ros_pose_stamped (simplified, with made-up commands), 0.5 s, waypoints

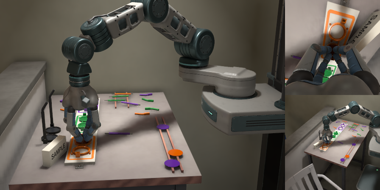R 599 176 35, 0 0 -100, 83 -56 0, 12, tips 0 -16 158, 15 0 157, 0 16 158, -15 0 157. Base. Camera 540 1222 494, -11 -94 -31, -99 12 0
pose: {position: {x: 0.5987, y: 0.1757, z: 0.0351}, orientation: {x: 0.883, y: 0.469, z: 0.001, w: 0.001}}
gripper: {position: 0.0123}
thumb: {thumb_x: 0.0000, thumb_y: -0.0157, thumb_z: 0.1575}
index: {index_x: 0.0155, index_y: 0.0000, index_z: 0.1572}
middle: {middle_x: 0.0000, middle_y: 0.0156, middle_z: 0.1575}
ring: {ring_x: -0.0154, ring_y: 0.0000, ring_z: 0.1573}
base: {forward: 0.0000, left: 0.0000, turn_left: 0.000}

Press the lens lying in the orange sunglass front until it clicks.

pose: {position: {x: 0.5979, y: 0.1760, z: 0.0262}, orientation: {x: 0.883, y: 0.469, z: 0.001, w: 0.001}}
gripper: {position: 0.0129}
thumb: {thumb_x: 0.0000, thumb_y: -0.0160, thumb_z: 0.1576}
index: {index_x: 0.0160, index_y: 0.0000, index_z: 0.1573}
middle: {middle_x: 0.0000, middle_y: 0.0164, middle_z: 0.1576}
ring: {ring_x: -0.0154, ring_y: 0.0000, ring_z: 0.1574}
base: {forward: 0.0001, left: 0.0000, turn_left: 0.000}
